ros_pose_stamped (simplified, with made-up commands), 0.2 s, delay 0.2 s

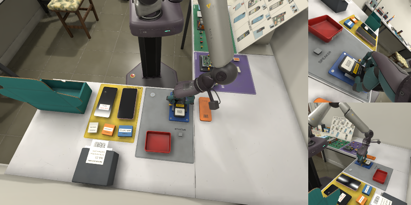R 539 105 22, 0 0 -100, -18 -98 0, 26, tips 16 19 107, 17 75 107, 6 44 74, -10 40 66, -22 39 60. Base. Camera 827 -23 609, -46 2 -89, 7 100 -1
pose: {position: {x: 0.5387, y: 0.1052, z: 0.0220}, orientation: {x: 0.996, y: -0.089, z: 0.000, w: 0.001}}
gripper: {position: 0.0259}
thumb: {thumb_x: 0.0162, thumb_y: 0.0185, thumb_z: 0.1067}
index: {index_x: 0.0166, index_y: 0.0750, index_z: 0.1070}
middle: {middle_x: 0.0063, middle_y: 0.0438, middle_z: 0.0744}
ring: {ring_x: -0.0100, ring_y: 0.0400, ring_z: 0.0661}
little: {little_x: -0.0216, little_y: 0.0393, little_z: 0.0597}
base: {forward: 0.0000, left: 0.0000, turn_left: 0.000}

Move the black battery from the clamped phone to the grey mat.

pose: {position: {x: 0.5390, y: 0.1053, z: 0.0217}, orientation: {x: 0.996, y: -0.089, z: 0.001, w: 0.001}}
gripper: {position: 0.0187}
thumb: {thumb_x: 0.0162, thumb_y: 0.0235, thumb_z: 0.1067}
index: {index_x: 0.0171, index_y: 0.0700, index_z: 0.1077}
middle: {middle_x: 0.0063, middle_y: 0.0435, middle_z: 0.0747}
ring: {ring_x: -0.0100, ring_y: 0.0401, ring_z: 0.0664}
little: {little_x: -0.0214, little_y: 0.0394, little_z: 0.0598}
